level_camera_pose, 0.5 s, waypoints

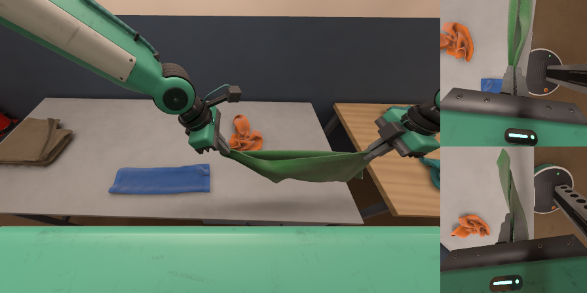R 416 391 250, -15 99 -1, 0 -1 -100, 4. L 12 364 253, 46 89 -1, -7 3 -100, 3. Base. Head 0 54. Camera 1538, 0 81 58, 100 0 0
R604598312485599499500499400004 L503591313546589499493503400003 B500500500 E500500

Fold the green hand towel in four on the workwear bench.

R605594311491600499500499400000 L502595312546589500501500400000
